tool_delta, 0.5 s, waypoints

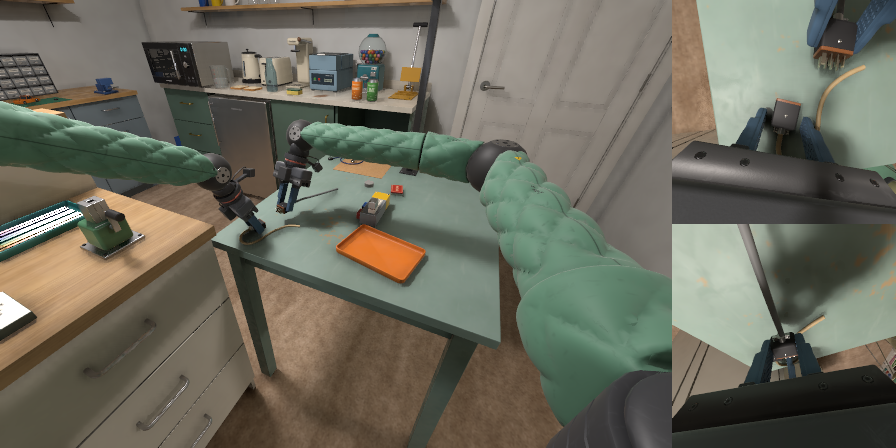R -153 428 721, -27 90 -34, 79 0 -62, 31. L -239 465 668, 26 93 27, 72 0 -69, 48. Camera 483, 0 57 82, 100 0 0

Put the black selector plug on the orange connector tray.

R503593487481500462490 L500500452500500500500
